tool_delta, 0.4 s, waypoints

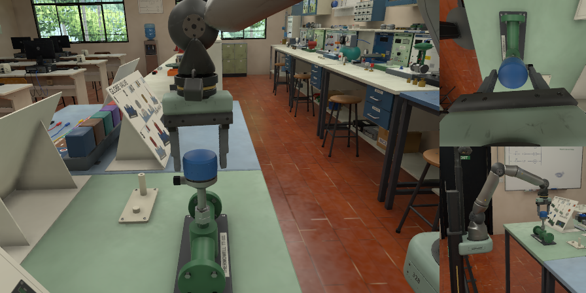R -39 223 514, 0 100 0, -99 0 -11, 69. Camera 428, -1 36 93, 100 2 0

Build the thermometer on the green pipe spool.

R500500500500500500484
